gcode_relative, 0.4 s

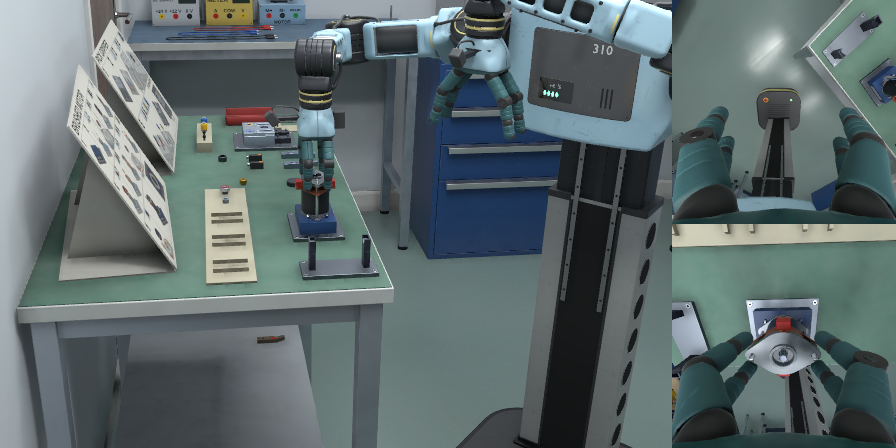R 410 -372 106, 0 0 -100, -71 -70 0, 63, tips 18 -40 131, 19 40 131, -19 39 131, -19 -39 131. L 408 -52 273, 0 0 -100, 0 -100 0, 112, tips 19 66 131, 19 -66 131, -19 -66 131, -19 66 131. Base. Camera 1591 556 657, -74 -55 -40, -60 80 2

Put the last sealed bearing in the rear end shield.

T1 G91 G1 X-0.4 Y0.5 Z23.0 A0.0 B0.0 C0.0 S62.8
